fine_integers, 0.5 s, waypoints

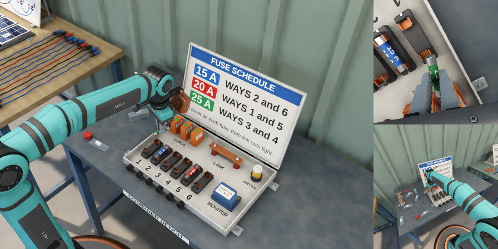R 533 -165 71, 0 1 -100, 61 80 1, 12. Camera -330 -598 1032, 67 26 -70, 35 -94 -1
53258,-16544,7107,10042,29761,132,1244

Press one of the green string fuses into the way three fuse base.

44740,-23775,6254,5581,30953,1,44
